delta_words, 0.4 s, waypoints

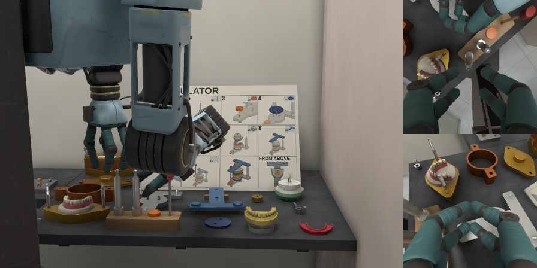R -137 331 1108, -69 67 29, 38 0 92, 0, tips 19 -5 130, 19 8 131, -19 7 130, -19 -7 130. L -197 254 1020, 0 100 0, 64 0 -77, 30, tips 19 23 131, 19 -23 131, -19 -23 131, -19 23 131. Base. Camera 398, 0 19 98, 100 1 0

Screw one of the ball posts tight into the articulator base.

R right 1 down 28 away 2 ccw 1t500502499i500496498m500496499r500504499 L left 1 down 41 away 1 tipaway 0 close 1t500500500i500500500m500500500r500500500 B500500500
